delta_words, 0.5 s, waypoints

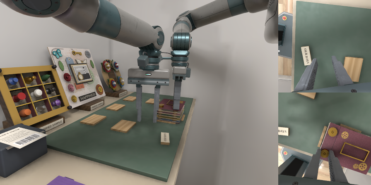R 162 208 695, 0 100 0, 18 0 98, 22. L 33 211 550, 0 100 0, -99 0 12, 41. Base. Camera 295, 1 22 98, 100 -3 0

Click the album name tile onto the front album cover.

R down 1 away 1 cw 75 close 10 L right 0 B500500500
